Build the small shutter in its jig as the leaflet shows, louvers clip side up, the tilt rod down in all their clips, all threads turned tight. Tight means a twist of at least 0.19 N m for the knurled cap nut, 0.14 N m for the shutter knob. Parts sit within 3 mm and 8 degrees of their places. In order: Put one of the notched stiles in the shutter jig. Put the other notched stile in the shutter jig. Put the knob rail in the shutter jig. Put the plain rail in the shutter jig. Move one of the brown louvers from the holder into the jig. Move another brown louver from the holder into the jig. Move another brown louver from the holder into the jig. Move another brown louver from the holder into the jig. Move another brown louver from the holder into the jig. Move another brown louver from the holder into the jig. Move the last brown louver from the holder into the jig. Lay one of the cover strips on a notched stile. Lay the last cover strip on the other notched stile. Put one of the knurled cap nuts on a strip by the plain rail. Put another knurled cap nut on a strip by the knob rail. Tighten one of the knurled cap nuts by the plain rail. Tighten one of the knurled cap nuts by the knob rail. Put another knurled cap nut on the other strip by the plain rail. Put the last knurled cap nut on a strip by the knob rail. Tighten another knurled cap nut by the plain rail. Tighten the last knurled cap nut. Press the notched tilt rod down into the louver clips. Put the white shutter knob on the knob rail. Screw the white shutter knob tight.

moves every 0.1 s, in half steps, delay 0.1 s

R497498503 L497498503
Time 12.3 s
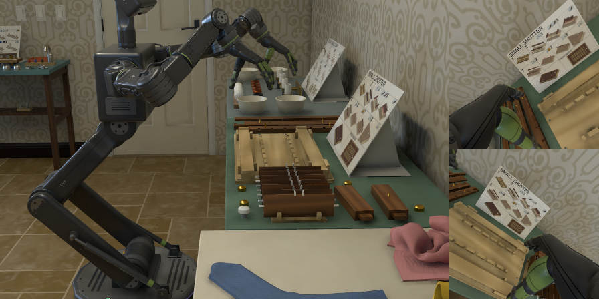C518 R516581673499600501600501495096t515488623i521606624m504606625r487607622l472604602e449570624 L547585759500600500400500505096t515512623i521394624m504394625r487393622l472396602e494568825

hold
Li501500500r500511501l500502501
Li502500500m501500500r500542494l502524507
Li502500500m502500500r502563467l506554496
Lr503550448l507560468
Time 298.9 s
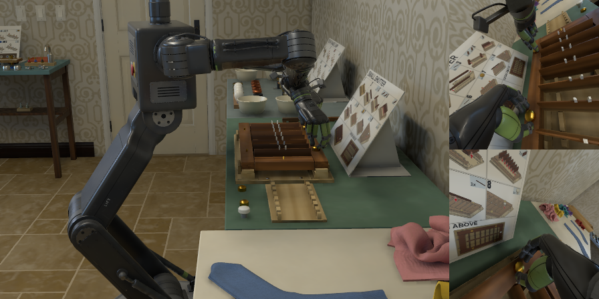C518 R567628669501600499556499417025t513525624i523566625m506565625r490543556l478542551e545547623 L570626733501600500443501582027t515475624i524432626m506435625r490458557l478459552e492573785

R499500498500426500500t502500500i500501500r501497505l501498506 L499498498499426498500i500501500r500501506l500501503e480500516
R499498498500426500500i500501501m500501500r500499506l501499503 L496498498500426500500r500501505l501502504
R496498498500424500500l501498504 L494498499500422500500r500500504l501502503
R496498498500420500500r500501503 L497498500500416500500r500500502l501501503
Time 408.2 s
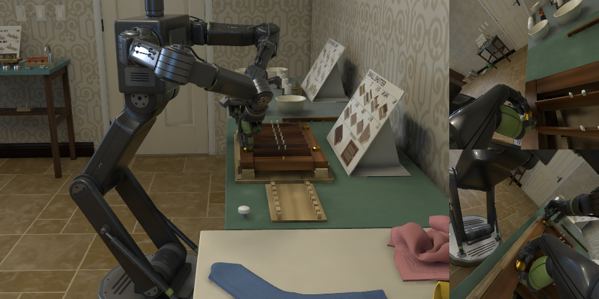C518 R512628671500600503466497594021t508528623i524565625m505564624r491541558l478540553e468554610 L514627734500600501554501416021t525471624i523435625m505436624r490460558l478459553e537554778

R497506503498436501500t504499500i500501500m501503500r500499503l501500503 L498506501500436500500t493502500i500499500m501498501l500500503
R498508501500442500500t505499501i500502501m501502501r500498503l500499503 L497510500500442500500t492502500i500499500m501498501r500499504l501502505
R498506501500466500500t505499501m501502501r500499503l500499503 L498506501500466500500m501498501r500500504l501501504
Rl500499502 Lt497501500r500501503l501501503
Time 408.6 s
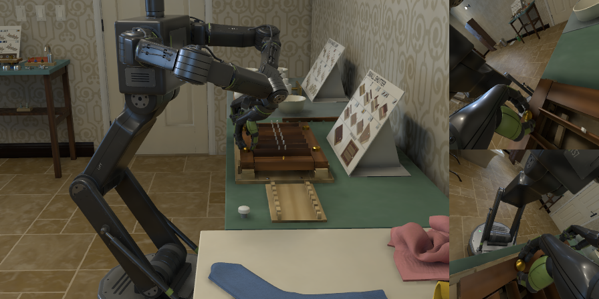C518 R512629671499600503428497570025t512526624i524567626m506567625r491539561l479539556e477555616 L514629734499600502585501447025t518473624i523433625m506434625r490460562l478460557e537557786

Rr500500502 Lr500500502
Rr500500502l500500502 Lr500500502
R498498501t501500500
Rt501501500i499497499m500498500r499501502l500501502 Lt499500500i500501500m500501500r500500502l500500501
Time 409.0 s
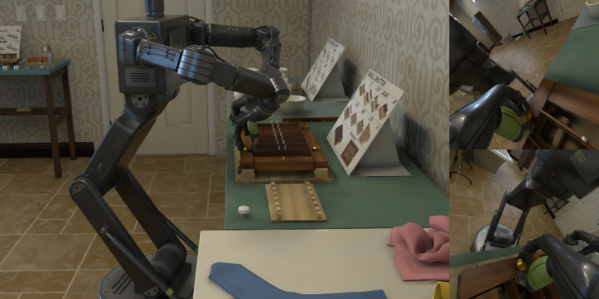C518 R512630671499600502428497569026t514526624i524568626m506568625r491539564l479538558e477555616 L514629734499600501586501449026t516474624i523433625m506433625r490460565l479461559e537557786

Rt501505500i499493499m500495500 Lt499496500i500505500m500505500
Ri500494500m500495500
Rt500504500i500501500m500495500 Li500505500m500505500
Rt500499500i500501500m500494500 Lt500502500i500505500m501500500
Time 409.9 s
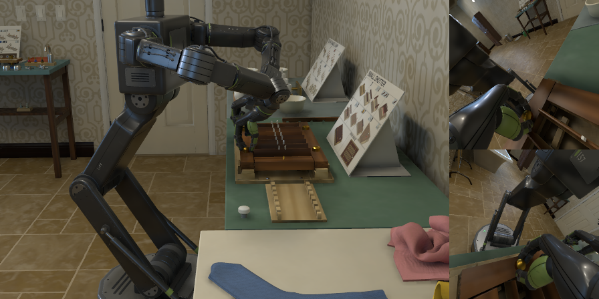C518 R512630671498600502428497569017t515530624i524563625m506562625r490540563l479539557e477555616 L514629734499600501586501448017t515470624i524439625m506438625r490460563l479461558e537557786

R498498501499576498500t502517495i499490497m499492497 L498498501497576500500i498509497r500500497l501499497e500486446
R498498501500604500500r500500497e427492454 L498498501502604499500t501482495m500510496r500500497
R498498501502614499500t505518494r500501497l500500498 L498498501502614499500t498481494i498511496r500500497l500500498
R500496503502584499500t509520494i497491498m500490496l500500498 L501498504500584500500t494478493i498513496r500500497l500500498
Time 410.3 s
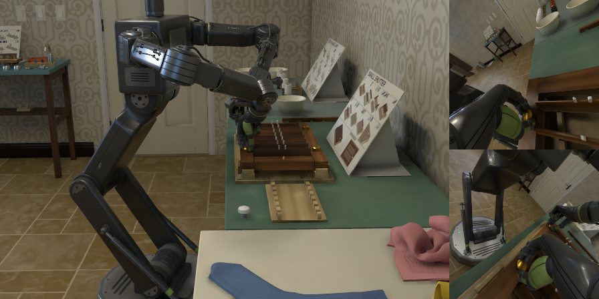C518 R512630671500600502489498599015t508532623i525561625m506562625r490540559l479540554e462554607 L514629733500600501532501405016t524469624i524437626m506441624r490460560l479460554e537554773

R501496504503538500500t512522493i497490497m500488495r500501498l500500498 L502498506500538500500t491477491i498516494m500508496l500500498
R502498506500510500500t514523492i497489496m500487494r500501498l500501498 L504496505t488477491r500499498l500499498
R501498504500502500500i497488496 L504496505502502499500
Rt514523491i497488495m499490495r500501499 Lt487477491l500499499
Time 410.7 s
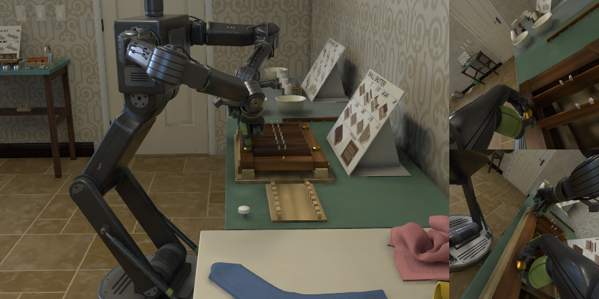C518 R513630671500600503506497600014t509532623i524561625m506560624r490541557l478541551e459553605 L514629733499600501515501401015t521469624i525437626m505442624r491459557l479459552e536554771

Lt494478492i497514495m501506497r499499499
Lt498489497i498507498m500503499
Rt515523492r499502499l500501500 Lt503500500i501500500m500499500r500500501
Lt503502500i500498500m500497500r501501501
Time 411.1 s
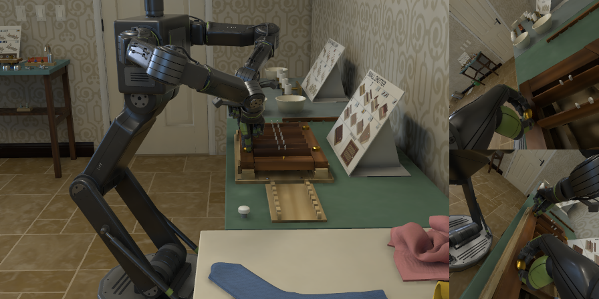C518 R513630671500600503506497600014t510532623i524562625m505560624r490542556l478541551e459553605 L514629733500600502515502401016t519470624i524436626m505442624r490459557l478459552e536554771

Lt502504500i500496500m500495500
Rt515524491i497486495m500492497
hold
Rm501495498 Lt501500500
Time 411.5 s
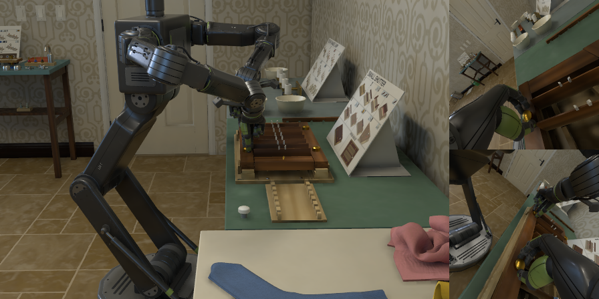C518 R513630671500600503506497600013t512531623i524562625m505557624r489543556l478542551e459553605 L515629734500600502515502401024t521474624i525432626m505437624r491460558l478459552e537554771

hold
L497490503t500499500
L497478503
L498460501t498500500m500497501r500501502l500502502
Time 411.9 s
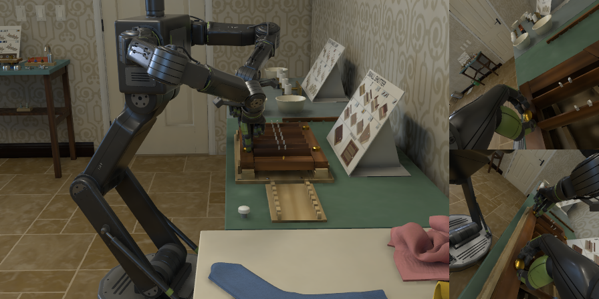C518 R513630671500600503506497600013t513531624i524562625m506557624r489543556l478542551e459553605 L514627734500600502515502401024t521473624i525432626m505437624r491460558l478459552e537552772

L498442501t496500500m501496501r499500504l500501503
Rt514524490i497484494 L497444503t495500500i499500500r499501504l500501503
L498460504m501498500r499499505l501501505e499470506
Re503496500 L498478504e500480503
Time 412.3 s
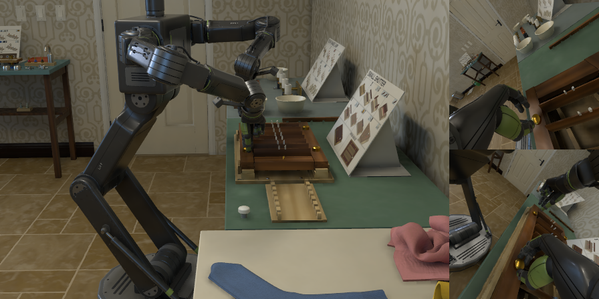C518 R513630671500600503506497600013t513531623i525562625m506558624r489543556l478542551e458553605 L514617734500600501515501401026t517473624i524432626m506434625r490461562l478460555e537548773

L497490503t499500500r500499503l500500504
Lr500500502
Ll500500501
Rt512523492m499496498
Rt507511497i498492498m500498499 Lt499500500
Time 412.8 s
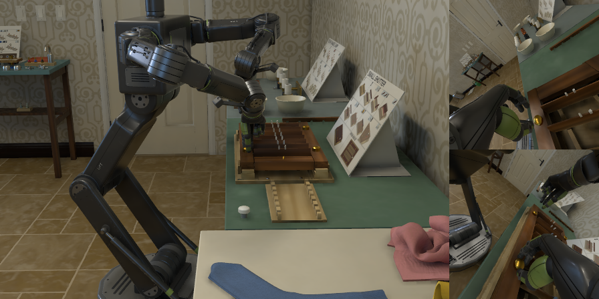C518 R513629671500600503506497600014t513531624i525562625m506558624r489543556l478542551e459553605 L514615734500600502516502401026t516473624i524432626m506433625r490460566l479461560e537545773

Rt500499500i500501500m501500500
Rt500498500i500503500m501502500
Rt501496500i500505500m500504500
R494498502m500504500
hold
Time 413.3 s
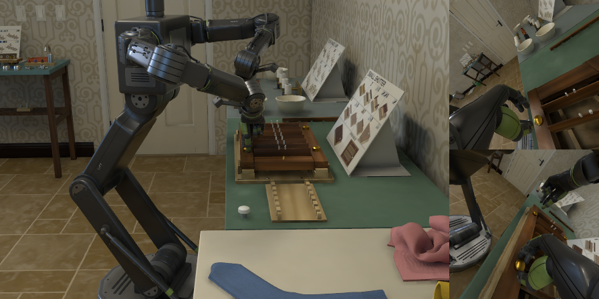C518 R513629671500600503506497600022t512527624i525566625m506561624r489543556l478542551e459553605 L514615734500600502516502401026t515473624i524432626m506433625r490460566l479461560e537545773

Rm500501500
hold
R500490503t501500500m500502500r500499502l500499501
R498476501i499500500m500503501r500498503l501498503
R499452498t501500501m500503501r501497504l500499502
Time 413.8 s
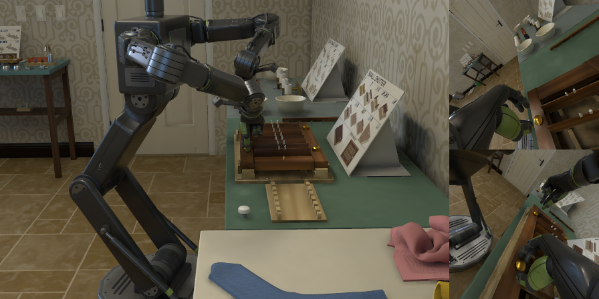C518 R513628671500600503506497600024t513526624i525568626m507564624r490543557l478541552e458552605 L514615734500600502516502401026t515473624i524432626m506433625r490460566l479461560e537545773

R499430493499498498500t501500501m500502501r500499506l501499505
R502422473499490498500r500500504
R503426446498482501500t501500500m500501500r500500502l500500503
R506446421498476501500r500500502l500500502
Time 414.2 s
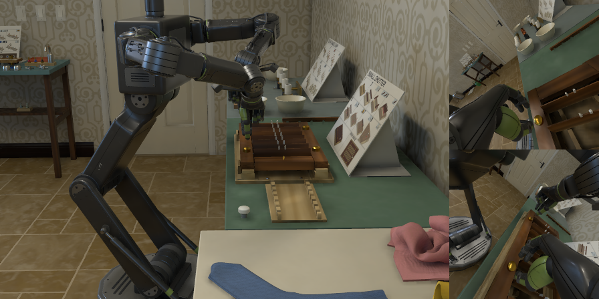C518 R513614666501600502501498600026t514526624i524568626m507567625r490541563l479540557e454546603 L514615734500600502516501401026t515473624i524432626m506433625r490460566l479461560e537545773

R506470405498470501500i499500500r500500502
R506488405498470501500r500500502
R506496415497474500500r500500502l500499501
R504500438496480501500
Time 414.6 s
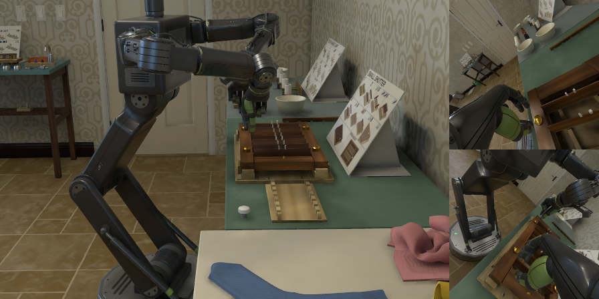C518 R515608646500600502480498598026t515526624i524568626m507567625r490541565l478540558e453547603 L514615734500600502516502401026t515473624i524432626m506433625r490460566l479461560e537545773

R501500460497486503500l501499501
R499498480498492501500
hold
R498498501
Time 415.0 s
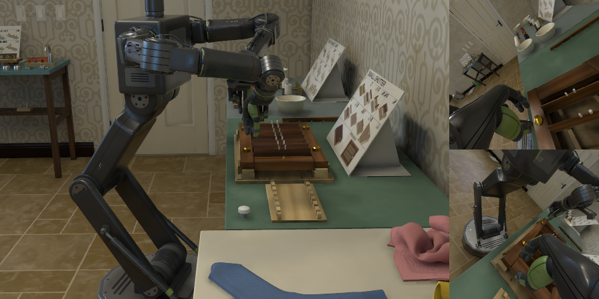C518 R515608638500600501472499596026t515526624i523568626m507567625r490541566l479539560e454547603 L514615734500600502516501401026t515473624i524432626m506433625r490460566l479461560e537545773

hold
Lt500499500i500503500m500501500
L502498506500494500500t500496499i500503499e500494503
L508498509500484500500t501491498i499505499m500504499r500500498l500500498e499478508
Re503494500 L513498516499470498500t500497500i500502500m500501500r500499500l501500500e499480518
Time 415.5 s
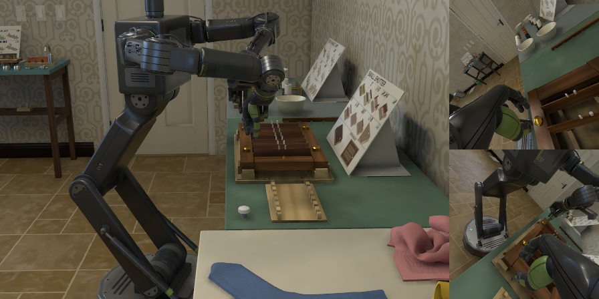C518 R515608638500600500472499596026t515526624i523568626m507567625r490541566l479539560e454547603 L515615734500600502519502402022t515471624i524435625m506434625r490460566l479461559e537544773

L519498523499456498500t500495499i500504499m500503499r500500498l500500499e503492539
L525500531498444501500t499504501i501498500m500499500r500500501l500500501e504504556
L530500535498436501500m500499501e503508567
L532498536500432500500i500497501e498504568
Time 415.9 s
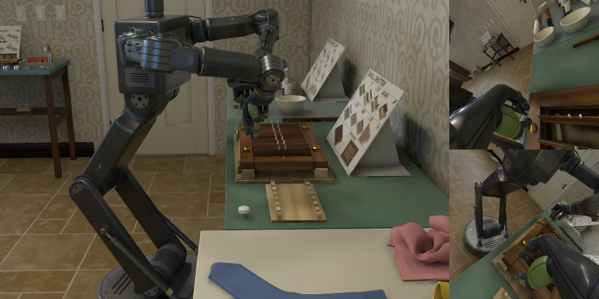C518 R515608638500600500472499596026t515526624i523568626m507567625r490541566l479539560e454546603 L520615740500600501558501418019t515469624i524436625m506435625r490460565l478461559e537542786

R498498501 L532498536500430500500
L530498535500430500500
L530496535499432498500
L532498536499432498500
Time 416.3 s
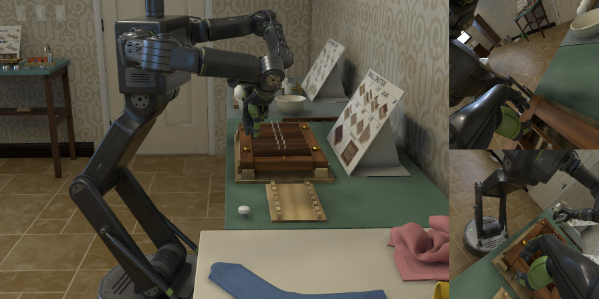C518 R515608638500600501472499596026t515526624i523568626m507567625r490541566l479539560e454546603 L528615748500600500591501459022t515471624i524435626m506435626r490460566l478461559e535544802

L532500536500430500500
L532500536500432500500
L532498536499432498500
L530498535499432498500e469500566
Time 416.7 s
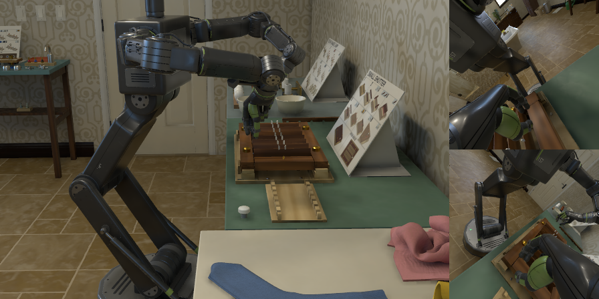C518 R516608638500600500472499596026t515526624i523568626m507567625r490541566l479539560e454546603 L535615755500600500599500511022t515471624i524435626m506435626r490460566l478461559e530546818

L529498536500430500500e466500563
L532498536500430500500e464502560
L532498536500432500500e461500557
L530498535500432497500
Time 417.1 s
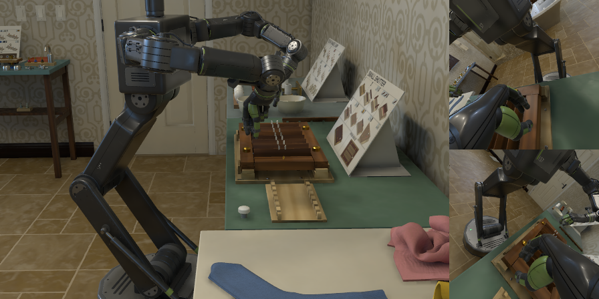C518 R516608638500600500472499596026t515526624i523568626m507567625r490541566l479539560e454546603 L542615763499600500580501560022t515471624i524435626m506435626r490460566l478461559e521546831

L530498535500432497500
L530496535500432500500
L530498535500430500500
L530498535499430498500
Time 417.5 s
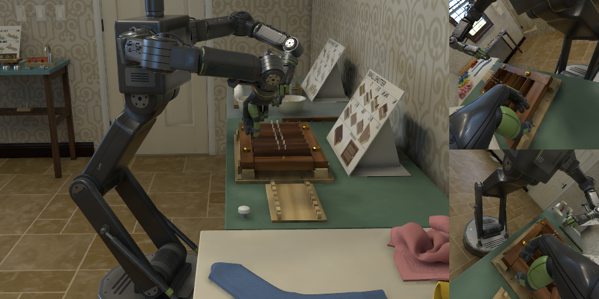C518 R515608638500600500472499596026t515526624i523568626m507567625r490541566l479539560e454546603 L548615770500600500544500590022t515471624i524435626m506435626r490460566l478461559e514547840

L530498535500432497500e455498536
L529498536502432499500e458494531
L528498534500432500500
L529498533500432500500
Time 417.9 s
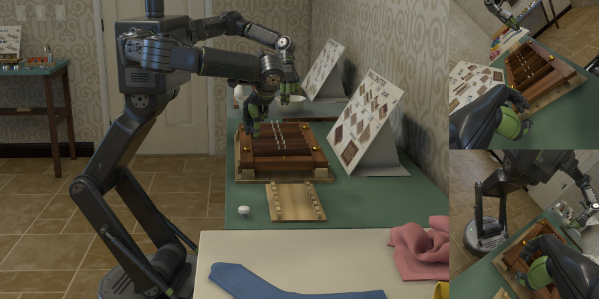C518 R515608638500600500472499596026t515526624i523568626m507567625r490541566l479539560e454546603 L556615778500600500486500599022t515471624i524435626m506435626r490460566l478461559e501548850

L530496535502430499500
L529498533502430499500
L529498533499430498500
L529496533499430498500
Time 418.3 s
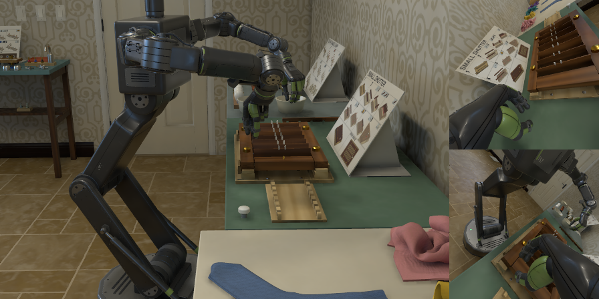C518 R516608638500600500472500596026t515526624i523568626m507567625r490541566l479539560e454546603 L563615786501600500438501579022t515471624i524435626m506435626r490460566l478461559e494549854

L529496533500428500500
L529498533500430500500
L529498533502430499500
L529498533502430499500
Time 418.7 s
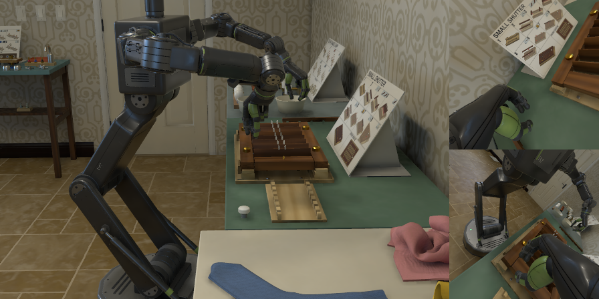C518 R516608638500600500472500596026t515526624i523568626m507567625r490541566l479539560e454546603 L570615793501600500407501536022t515471624i524435626m506435626r490460566l478461559e493550854

L531498532500430500500e526486484
L531498532500430500500
L532496533502430499500
L529498533501428502500
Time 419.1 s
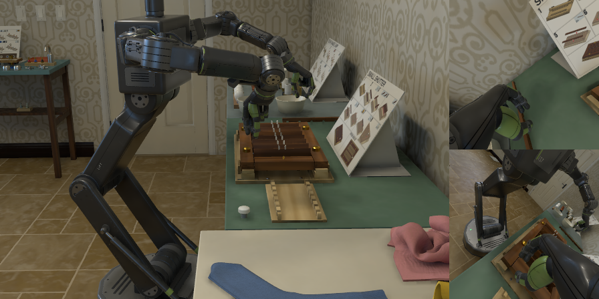C518 R516608638500600500472500596026t515526624i523568626m507567625r490541566l479539560e454546603 L577615801501600500401501484022t515471624i524435626m506435626r490460566l478461559e500547851

L529498533501430502500
L529498533500430500500
L529498533500430500500e550486457
L528498531500430500500
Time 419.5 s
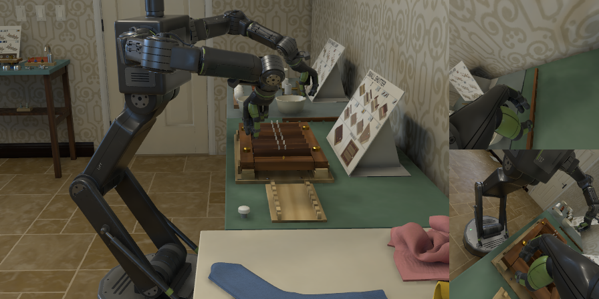C518 R516608638500600500472500596026t515526624i523568626m507567625r490541566l479539560e454546603 L584615808500600499423500436022t515471624i524435626m506435626r490460566l478461559e510545843

L531496532502430499500
L529500533501430502500
L529504533501430502500
L527526530500434500500
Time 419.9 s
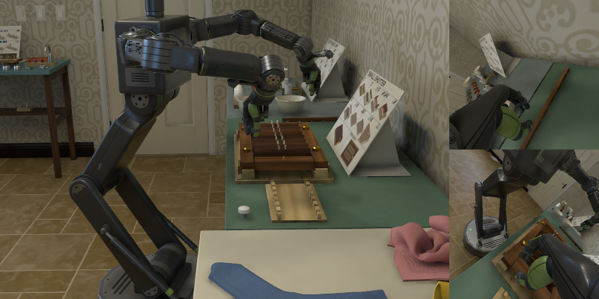C518 R516608638500600500472500596026t515526624i523568626m507567625r490541566l479539560e454546603 L590615815500600499461499408022t515471624i524435626m506435626r490460566l478461559e518545836

L526556526500442500500e547532434
L516574520502458499500e539540440
L509574511502478499500e522538457
L499560506
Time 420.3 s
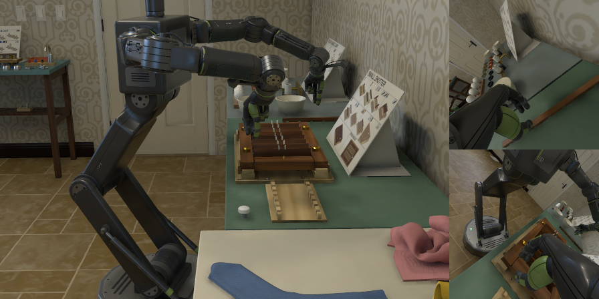C518 R516609638499600500472500596026t515526624i523568626m507567625r490541566l479539560e454546603 L595630820500600499499499400022t515471624i524435626m506435626r490460566l478461559e528553821

L498538501
L497520500
L497506500
hold
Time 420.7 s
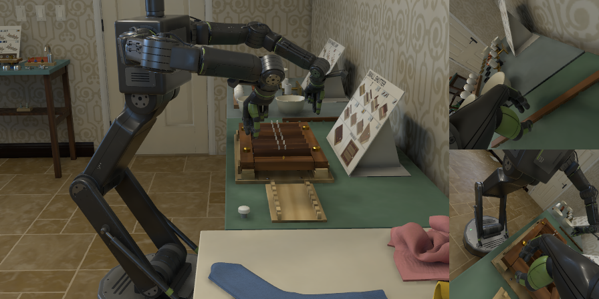C518 R515608638500600500472500596026t515526624i523568626m507567625r490541566l479539560e454546603 L595636820500600499499499400022t515471624i524435626m506435626r490460566l478461559e529557819

hold
hold
hold
hold
L497496500
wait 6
L498500494
L497504490
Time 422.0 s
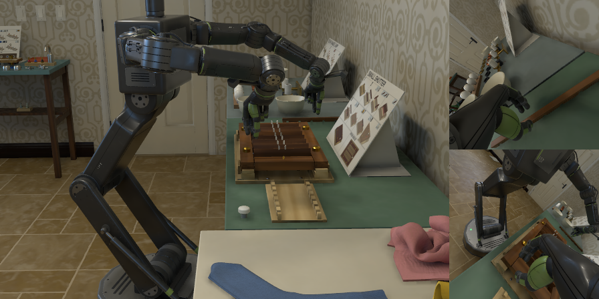C518 R516608638500600500472500596026t515526624i523568626m507567625r490541566l479539560e454546603 L595636820500600500499500400022t515471624i524435626m506435626r490460566l478461559e529557819

hold
L499500498
L499508498
L497520500
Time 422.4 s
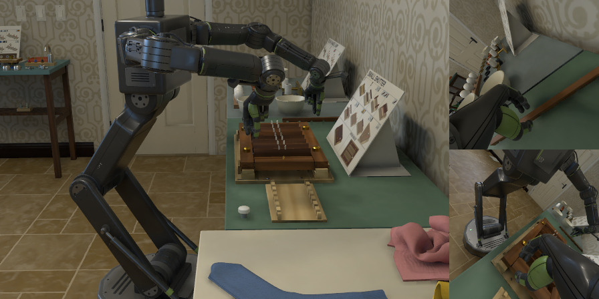C518 R516608638500600500472500596026t515526624i523568626m507567625r490541566l479539560e454546603 L595637819500600500499500400022t515471624i524435626m506435626r490460566l478461559e529558818

L497524500
L497522500
L498516501
L497510500
